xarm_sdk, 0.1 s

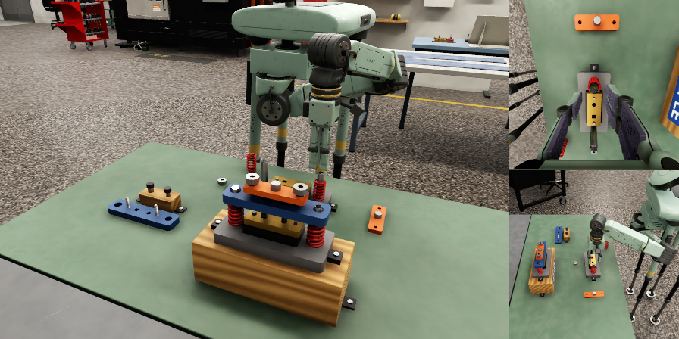R 522 267 135, 0 3 -100, 99 10 1, 40. Base. Camera 1286 507 505, -78 -43 -46, -49 87 1
arm.set_servo_cartesian([521.7, 267.3, 134.8, 179.5, -1.8, 96.0])
arm.set_gripper_position(284)
base.move(0.0, 0.0, 0.0)

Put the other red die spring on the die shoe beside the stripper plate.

arm.set_servo_cartesian([521.4, 266.8, 135.0, 179.5, -1.9, 96.0])
base.move(-13.7, -13.7, -1.7)
